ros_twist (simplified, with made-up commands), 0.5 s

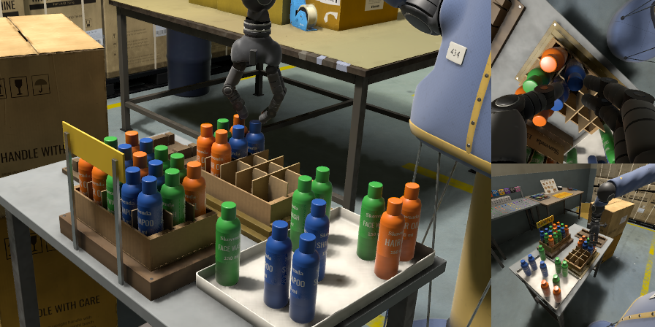R 600 -199 201, 0 0 -100, -80 60 0, 27, tips 0 -25 176, 15 24 178, -15 24 178. Base. Camera 1288 1063 706, -43 -81 -40, -89 46 3

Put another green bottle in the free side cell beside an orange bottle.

twist: {linear: {x: 0.032, y: 0.219, z: 0.026}, angular: {x: 0.00, y: -0.01, z: 0.04}}
gripper: {position: 0.029}
thumb: {thumb_x: 0.000, thumb_y: -0.005, thumb_z: 0.000}
index: {index_x: 0.000, index_y: 0.002, index_z: 0.000}
middle: {middle_x: 0.000, middle_y: 0.002, middle_z: 0.000}
cmd_vel: {linear: {x: 0.000, y: 0.000}, angular: {z: 0.000}}
